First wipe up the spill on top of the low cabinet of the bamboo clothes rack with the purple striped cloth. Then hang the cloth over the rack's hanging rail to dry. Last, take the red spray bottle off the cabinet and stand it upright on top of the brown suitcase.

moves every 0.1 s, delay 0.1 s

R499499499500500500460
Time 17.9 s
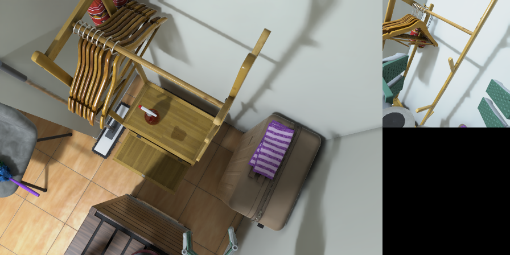C582 R516726210490508599598483512112

R501501501499502501460
R505505505497505502460
R509511510495508503500
R514517513492512505500
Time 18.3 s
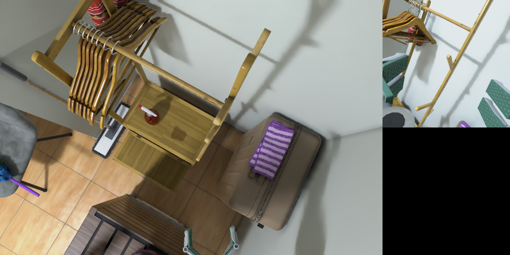C582 R517727212494511599599485508108

R517520514491515506469
R519521515491516506500
R520522515491517505500
R520522516491517506500
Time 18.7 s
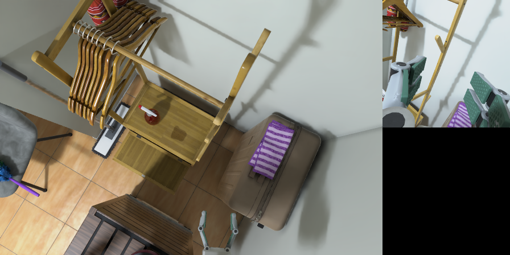C582 R525736218511522597599493491072

R520522516492518506500
R521523516493518506500
R521525516493518505500
R521525516493518505500
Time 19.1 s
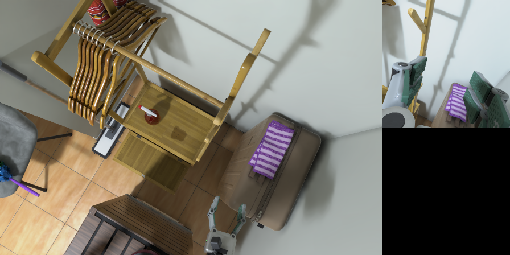C582 R534746225530534589595499468070

R521526516493518505500
R521526516494519505500
R522527517495519505500
R522528518495519505500
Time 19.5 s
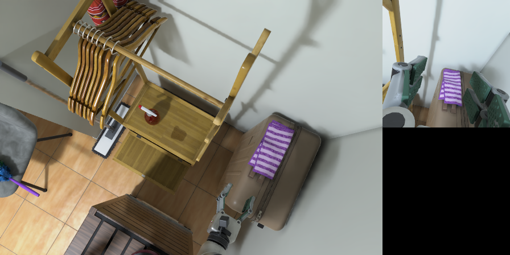C582 R543758232548545576584502446070

R524531519495519504500
R524532519496519504500
R526537519496518504500
R527538520496518503500
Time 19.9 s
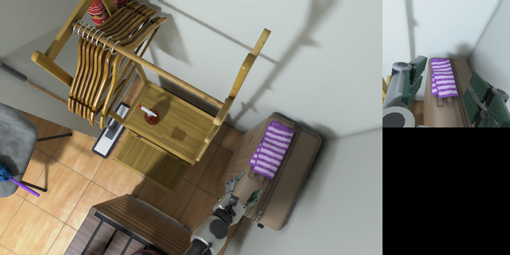C582 R553771239562553558568503426070

R528541520496517503500
R527541519498515502500
R528542518498512502500
R527543518499510501500
